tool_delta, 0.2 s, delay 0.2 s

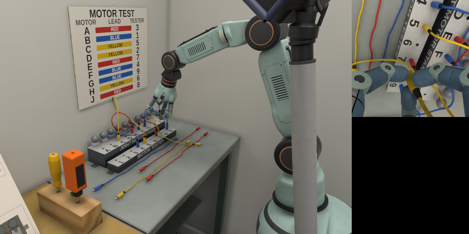R -53 426 1077, -21 96 19, -70 -28 66, 8, tips 0 -11 143, 11 5 132, -12 5 132. Base. Camera 587, 1 37 93, 100 -3 0

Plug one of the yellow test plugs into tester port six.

R501528564489507479492t500503499i488495491m513497491 B500500500
